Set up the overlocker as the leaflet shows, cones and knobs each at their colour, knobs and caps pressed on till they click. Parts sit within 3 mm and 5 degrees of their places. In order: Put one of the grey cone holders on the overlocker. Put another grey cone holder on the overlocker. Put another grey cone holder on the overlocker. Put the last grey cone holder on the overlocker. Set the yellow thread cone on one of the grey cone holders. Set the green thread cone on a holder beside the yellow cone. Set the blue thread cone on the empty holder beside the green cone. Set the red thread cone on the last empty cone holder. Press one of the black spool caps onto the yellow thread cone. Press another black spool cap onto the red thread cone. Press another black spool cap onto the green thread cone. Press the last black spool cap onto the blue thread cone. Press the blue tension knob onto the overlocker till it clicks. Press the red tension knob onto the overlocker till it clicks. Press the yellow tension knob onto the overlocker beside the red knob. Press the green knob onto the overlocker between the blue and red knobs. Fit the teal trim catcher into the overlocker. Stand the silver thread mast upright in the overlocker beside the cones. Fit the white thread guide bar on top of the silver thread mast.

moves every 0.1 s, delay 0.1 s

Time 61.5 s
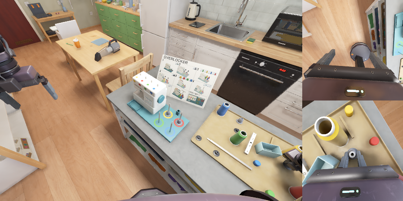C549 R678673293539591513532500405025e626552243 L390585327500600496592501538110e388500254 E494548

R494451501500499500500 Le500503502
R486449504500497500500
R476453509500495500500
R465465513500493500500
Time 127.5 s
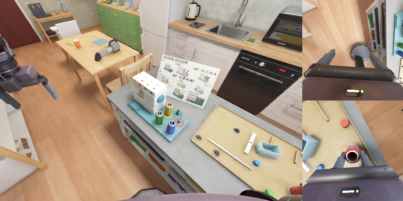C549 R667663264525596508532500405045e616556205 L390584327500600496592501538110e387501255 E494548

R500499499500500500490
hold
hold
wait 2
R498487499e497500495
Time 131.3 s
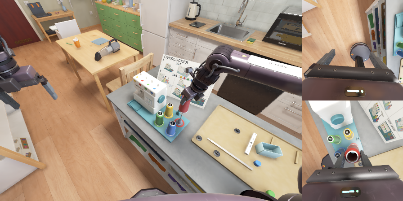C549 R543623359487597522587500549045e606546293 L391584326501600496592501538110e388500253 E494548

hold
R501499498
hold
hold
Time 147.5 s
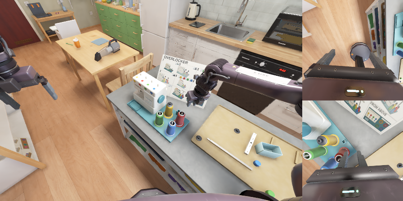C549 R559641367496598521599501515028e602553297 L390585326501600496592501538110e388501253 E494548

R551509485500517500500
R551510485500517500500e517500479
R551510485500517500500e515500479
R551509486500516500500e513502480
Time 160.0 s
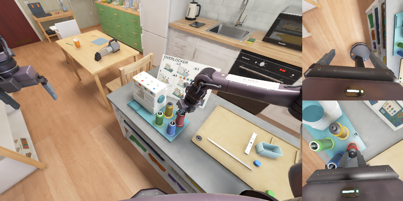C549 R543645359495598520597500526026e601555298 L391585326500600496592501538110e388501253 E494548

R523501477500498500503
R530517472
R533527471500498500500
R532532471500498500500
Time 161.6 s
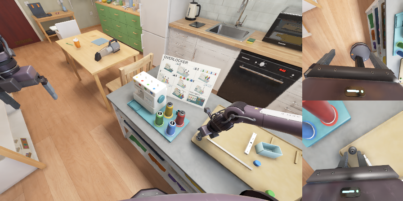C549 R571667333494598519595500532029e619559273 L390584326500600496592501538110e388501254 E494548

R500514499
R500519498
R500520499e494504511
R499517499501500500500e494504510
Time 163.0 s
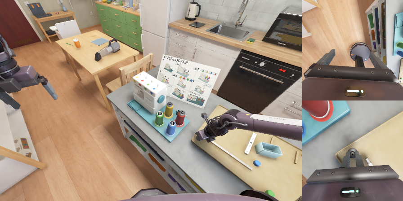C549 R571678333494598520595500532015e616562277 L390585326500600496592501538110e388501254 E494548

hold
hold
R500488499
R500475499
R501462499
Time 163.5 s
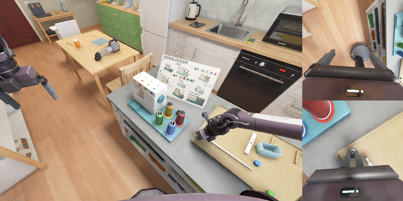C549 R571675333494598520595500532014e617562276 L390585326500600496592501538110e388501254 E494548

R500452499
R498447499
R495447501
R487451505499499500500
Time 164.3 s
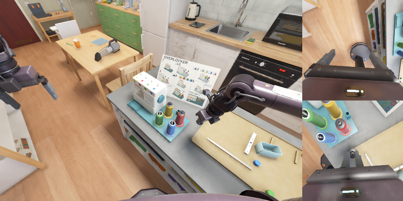C549 R558637339492598520594500535014e618553275 L390585326500600496592501538110e388501254 E494548

R451498520500495500500
R450501519500496500500
R451502519500496500500
R452502519501495500500
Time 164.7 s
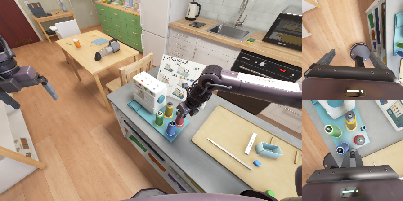C549 R537636348491598518591500542014e605552294 L391585326500600496592501538110e388501254 E494548

R452503519501495500500
R456505517501496500500
R462507515500497501500
R473509511500498501500
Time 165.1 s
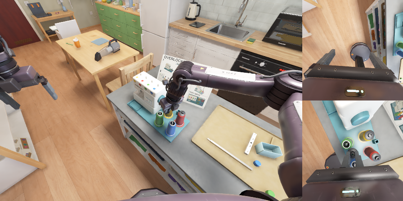C549 R516639356491598518588500548014e588554307 L391585326500600496592501538110e388501253 E494548

R483510506501498500500
R493507502
hold
hold
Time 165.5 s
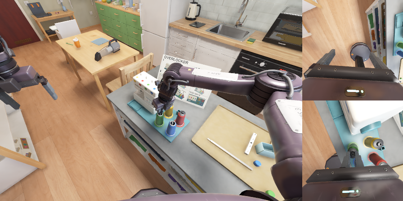C549 R510642359490598518587499550014e579556311 L391585326501600496592501538110e388501253 E494548

hold
hold
hold
R501500499
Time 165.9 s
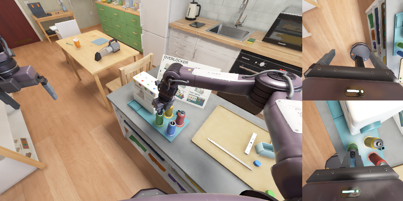C549 R510642359490598518587500550014e579556311 L391585326501600496592501538110e388501253 E494548

R502502498
R502504498e498498501
R502505498e497501501
R501504498e497502501
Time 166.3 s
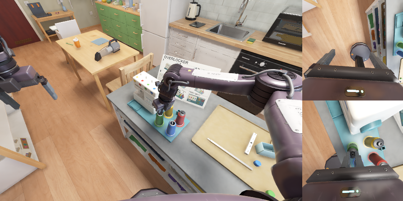C549 R510643359490598519587499550014e579555311 L391584326501600496592501538110e388500253 E494548

R501505499
R501503499500500501500
R501501499
hold
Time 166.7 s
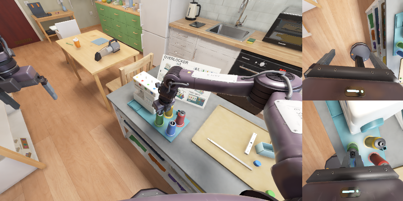C549 R510645359490598518587500550014e579556311 L391585326501600496592501538110e388501253 E494548

hold
R501503499
R501508499
R501509499
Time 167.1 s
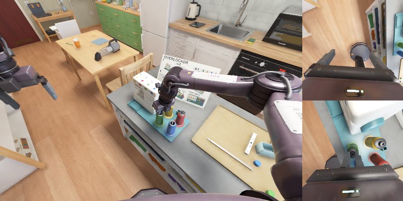C549 R510646359489598518587500550014e579557311 L391584326501600496592501538110e388501253 E494548

R501510499
R501511499
R501510499
R501504499
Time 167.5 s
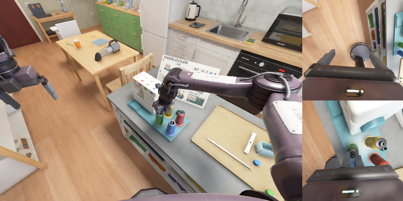C548 R510647360489598519587500549014e579558313 L390585327501600496592501538110e388501255 E494548

R501498499
R501496499
hold
hold
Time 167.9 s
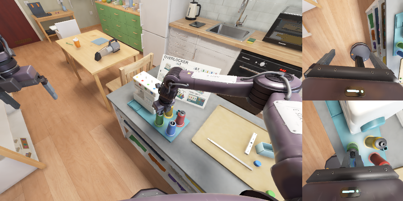C549 R510647358490598518587500550014e579557311 L391585326501600496592501538110e388500253 E494548

hold
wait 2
R501499499
hold
hold
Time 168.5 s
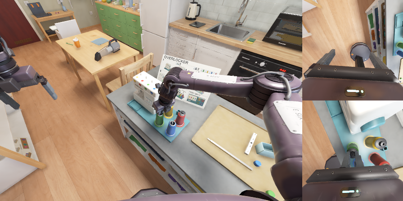C549 R510647359489598518587500550014e579557311 L391584326501600496592501538110e388500253 E494548

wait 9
R501499499500500500511
hold
hold
hold
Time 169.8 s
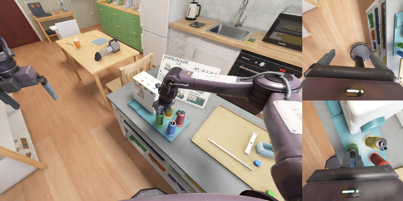C549 R510647359490598518587500550014e579557311 L391585326501600496592501538110e388501253 E494548

hold
hold
R501498498
R501489499
R502478498
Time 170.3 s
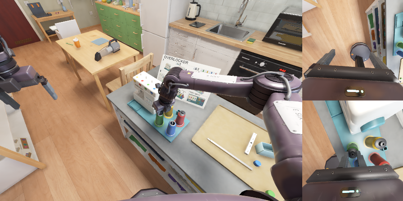C549 R510646359490598518587500550025e579557311 L391585326501600496592501538110e388501253 E494548

R512475490500504500500
R526480479500509500503
R536490473500512500500
R541500469500514500500
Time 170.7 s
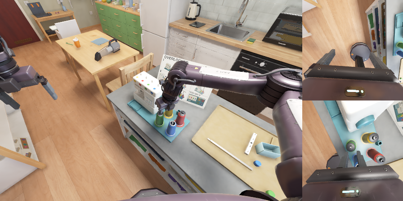C549 R516637355491598519590500544025e586553308 L391585326501600496592501538110e388501253 E494548

R542506467499515500500
R542507468499515500500
R541506468500515500500
R541506467500514500500
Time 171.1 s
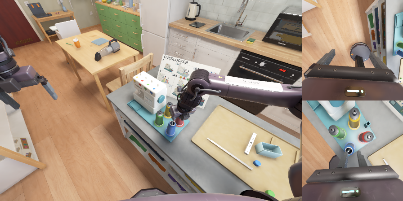C549 R533638341495598520597500522028e602554297 L391584326501600496592501538110e388501254 E494548

R542506467500514500500
R541506468500515500500
R541506468499515500500
R541506468499514500500
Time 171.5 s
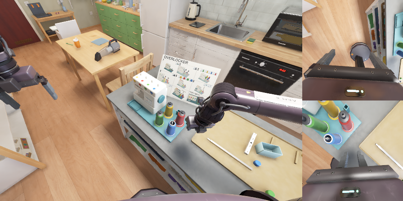C549 R551641327499598521600501500028e615555280 L391584326501600496592501538110e388501254 E494548

R541507467500514499500
R541506467500515499500
R541506467500515500500
R542506468500514500500
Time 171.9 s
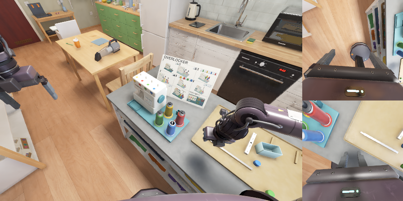C549 R569644313505598520597500477028e624553259 L390584326501600496592501538110e388501254 E494548

R541506467500514500500e503491444
R541506467500515500500e498492444
R541505468500515500500e493490447
R541505468500514500500e491489453
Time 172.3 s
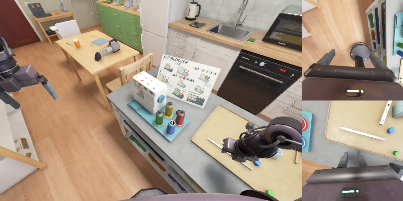C549 R588647299509598519590500456028e625549233 L390584327500600496592501538110e388501254 E494548

R540506467499514500500e487491456
R540506467500515500500
R541506467500515500500
R541506467500514500500
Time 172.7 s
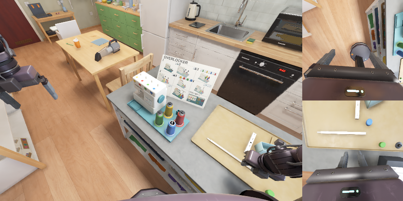C549 R606650285513598516578500437028e619544212 L390585327500600496592501538110e388501255 E494548

R541505467500514500500e484494473
R540506467500515500500e485497476
R540506467500515500500e488495483
R540506467500514499500e494487496
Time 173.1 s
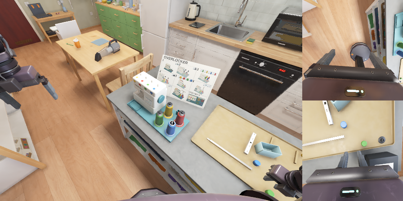C549 R624653270516598513561501421028e612541200 L390585327500600496592501538110e388501255 E494548

R540507467500514499500e497487500
R540508468500514500500e497497497
R536514470500514500500e500507498
R531522473500512500500
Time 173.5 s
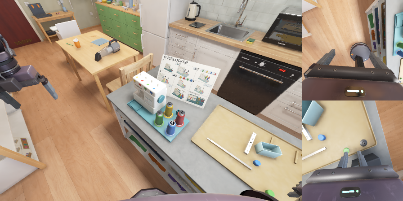C549 R642656256518598509543500410028e610537198 L390584327500600496592501538110e388501255 E494548

R520523483500507499500
R508520493500503499500
R501512499
R499503499
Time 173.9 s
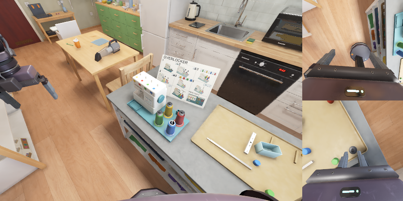C549 R651666248519598507531500405028e612542200 L390584327500600496592501538110e387501255 E494548

hold
hold
hold
hold
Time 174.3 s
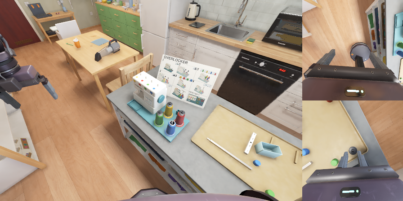C549 R651667248520598506531500405028e613542200 L390584327500600496592501538110e388501255 E494548

R499500500
hold
hold
R499499499
hold
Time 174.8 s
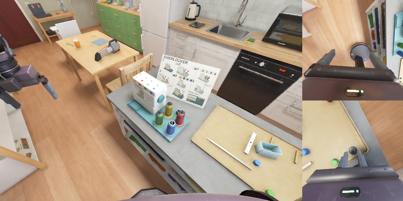C549 R651667248520598506531500405028e613543200 L390584327500600496592501538110e388501255 E494548

R499499499
R499502499
R500509498
R500515498e504512504
R499519499
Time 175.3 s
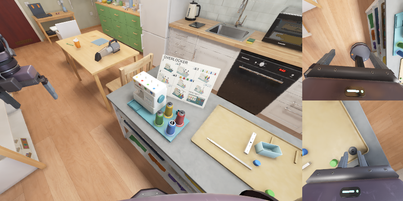C549 R651670248520598506531500405028e613543201 L390584327500600496592501538110e388501255 E494548

R500518499
R500514499
R499509499
hold
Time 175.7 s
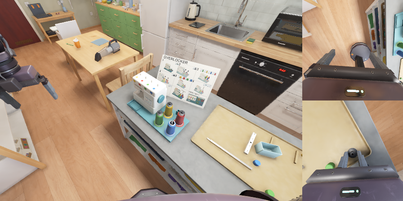C549 R651677248520598506531500405028e615548204 L390584327500600496592501538110e388501255 E494548

hold
R499499499500500500471
hold
hold
hold
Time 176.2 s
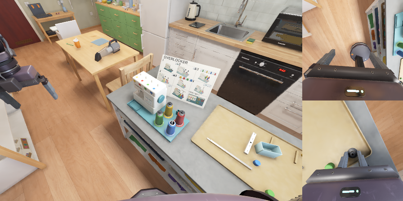C549 R651678248520598506531500405028e616549204 L390584327500600496592501538110e388501255 E494548

hold
hold
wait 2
R499489499
R498476500500499500500
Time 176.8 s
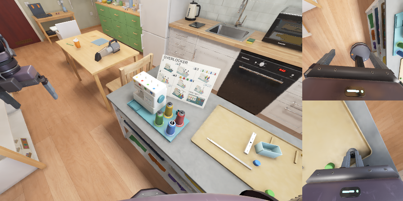C549 R651678248520598506531500405014e615549204 L390584327500600496592501538110e388501255 E494548

R495464504500497500500e491482488
R490457511500495500500e489480487
R483460520500492500500
R478467530500489500500
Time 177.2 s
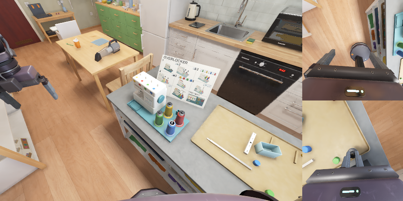C549 R649664251519598507535500406014e611541199 L390585327500600496592501538110e387501255 E494548

R473478537500486500500
R470487540500484500500e509500514
R469491541500484501500e511506515
R468491541500484501500e513507519
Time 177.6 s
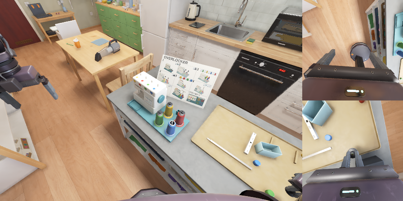C549 R638653266518598511554499416014e613537202 L390585327500600496592501538110e388501255 E494548

R467491540501484500500e513506522
R467491540501484500500e514507527
R465490539500483500500e514509529
R464490538500483500500e513511530
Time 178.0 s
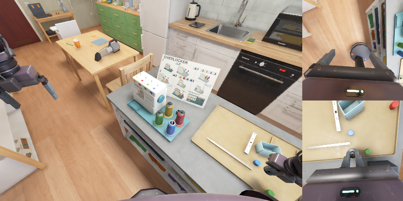C549 R624649284514598515573500431014e619540212 L390584327500600496592501538110e388501255 E494548

R463491536500484500500
R462491534500484500500
R461491533500483500500
R460491532501483500500
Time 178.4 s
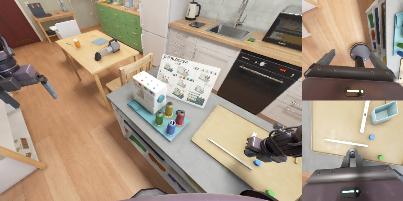C549 R607644301510598518588500452014e624544226 L390584327500600496592501538110e388500254 E494548

R458490530501484500500
R457490529500484500500
R456490527500483500500
R455491525500483500500
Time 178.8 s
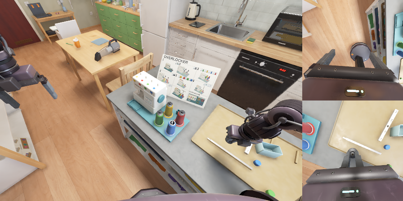C549 R589641315505598520597500476014e626549244 L390584327500600496592501538110e388500254 E494548

R454491522500484500500e491509549
R453490521500484500500e489506548
R452490519500483500500
R451491517500484500500
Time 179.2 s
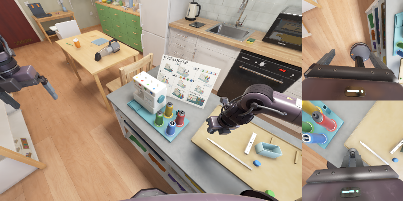C549 R569637326500598521600500502014e623554264 L390585326500600496592501538110e388501254 E494548

R451491517501484501500
R451491517500484501500e475499543
R451492516500484500500e471489544
R452495516500484500500e468487541
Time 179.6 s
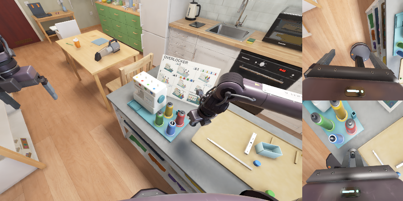C549 R547634334494598520596501527014e613556283 L390585326500600496592501538110e388501254 E494548

R456505515501486500500e469496534
R463516512501488500500
R479521507500492500500
R494520502
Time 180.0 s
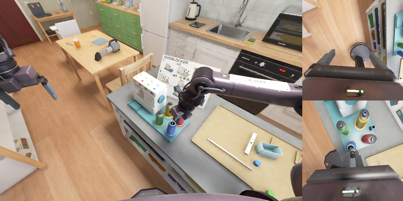C549 R528636341490598518588500547014e600553299 L391585326500600496592501538110e388501254 E494548

R500512499
hold
hold
hold
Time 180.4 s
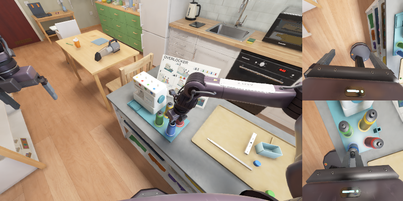C549 R526642342490598518587500550014e598556300 L391585326500600496592501538110e388501253 E494548

hold
hold
R502500498
hold
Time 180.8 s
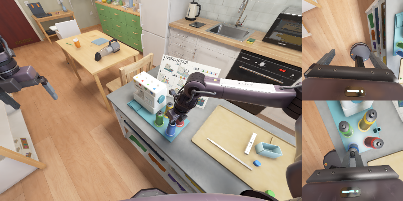C549 R526642342490598518587500550014e598556300 L391585326501600496592501538110e388501254 E494548

hold
R501499499
hold
hold
R501500500
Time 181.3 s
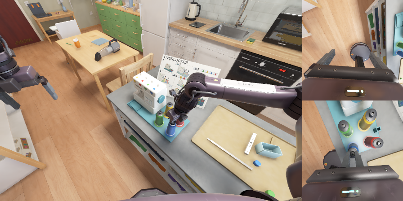C549 R526642342490598518587500550014e598556300 L391585326501600496592501538110e388501254 E494548

R501502500
R501505499
R501505498
R501505498
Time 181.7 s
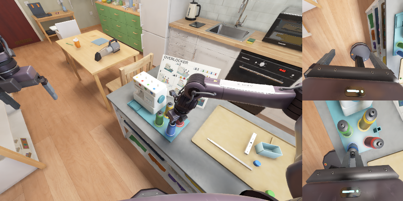C549 R526644342490598518587500550014e598557300 L391585326501600496592501538110e388501254 E494548

R501505499
hold
R501501499
hold
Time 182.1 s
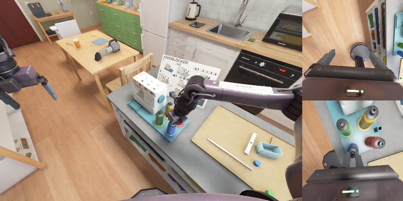C549 R527645342490598518587500550014e598557300 L391585326501600496592501538110e388501254 E494548

hold
hold
R500503499
R500507499
R501509499
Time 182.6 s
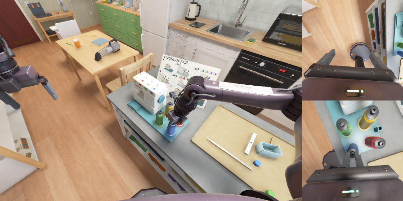C549 R527646342490598518587500550014e598558300 L391585326501600496592501538110e388501254 E494548

R501510500
R501511500
R501509500
R501503500
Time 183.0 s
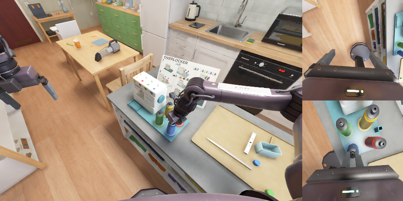C548 R526647344490598519587500550014e598559301 L391585327501600496592501538110e388501255 E494548

R501497500
R501496499500500500500
hold
hold
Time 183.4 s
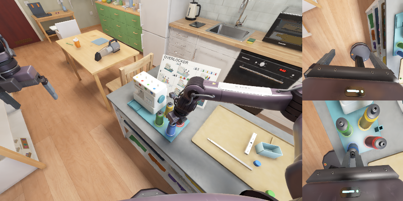C549 R527647342490598517587500550014e598558300 L391585326501600496592501538110e388501254 E494548

hold
hold
hold
R501499499
hold
